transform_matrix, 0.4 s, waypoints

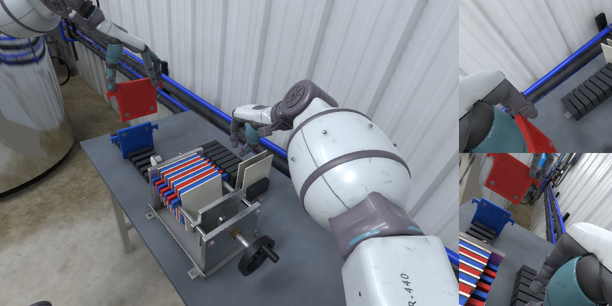R 748 -59 210, 1 23 -97, 13 97 23, 2, tips 21 42 153, 24 75 155, 9 54 93. L 610 264 311, 2 0 -100, -99 12 -2, 108, tips 22 6 154, 30 -116 157, 6 -130 154. Base. Camera 323 -443 605, 57 57 -59, 74 -66 9
right matrix: -0.992 0.129 0.012 0.748 0.128 0.965 0.228 -0.059 0.018 0.227 -0.974 0.210; gripper: 0.002; thumb: 0.021 0.042 0.153; index: 0.024 0.075 0.155; middle: 0.009 0.054 0.093
left matrix: -0.124 -0.992 0.018 0.610 -0.992 0.125 0.002 0.264 -0.005 -0.018 -1.000 0.311; gripper: 0.108; thumb: 0.022 0.006 0.154; index: 0.030 -0.116 0.157; middle: 0.006 -0.130 0.154
base: 0.000 0.000 0.000

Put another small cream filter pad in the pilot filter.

right matrix: -0.980 0.199 0.012 0.819 0.200 0.974 0.104 -0.051 0.009 0.104 -0.995 0.184; thumb: 0.022 0.042 0.153; middle: 0.008 0.054 0.093
left matrix: -0.123 -0.992 0.017 0.609 -0.992 0.123 -0.005 0.159 0.003 -0.018 -1.000 0.311; gripper: 0.093; thumb: 0.021 -0.002 0.155; index: 0.030 -0.120 0.156; middle: 0.006 -0.120 0.155
